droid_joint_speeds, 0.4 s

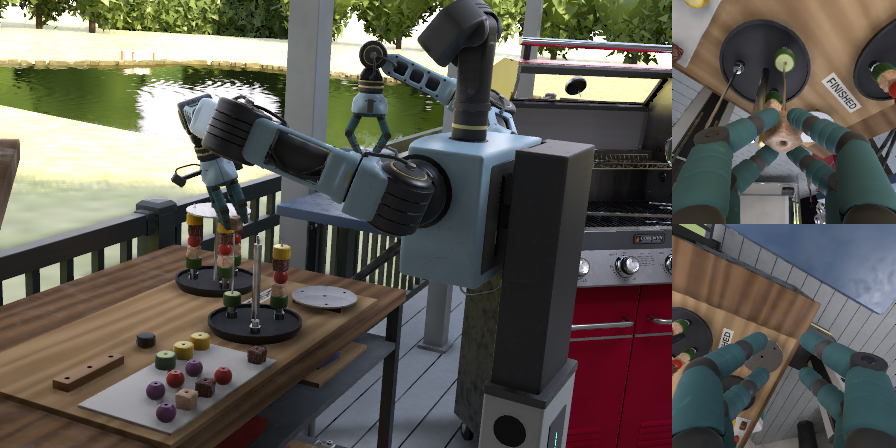R joints 123 68 -98 94 -75 112 -1, 443 -373 338, -1 0 -100, -88 -48 0, 27, tips 19 -22 131, 19 22 131, -19 22 131, -19 -22 131. L joints 110 22 -109 70 -49 85 2, 510 58 234, -22 -26 -94, 75 -66 0, 6, tips 19 10 130, 19 -12 131, -19 -12 131, -19 10 131. Torso joints 743. Base. Camera -467 1403 639, 47 -85 -24, -87 -50 6

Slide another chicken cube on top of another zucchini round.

[0.00, 0.00, 0.00, 0.00, 0.00, 0.00, 0.00, 0.76, 0.000, 0.000, 0.000, 0.000, 0.000, 0.000, 0.000, 0.000, 0.000, 0.000, 0.000, 0.000, -0.11, 0.01, -0.04, 0.04, -0.06, -0.13, -0.02, 1.00, 0.002, 0.002, 0.000, 0.000, 0.000, 0.000, 0.000, 0.000, 0.000, 0.000, 0.000, 0.000, 0.000, 0.000, 0.000, 0.000]
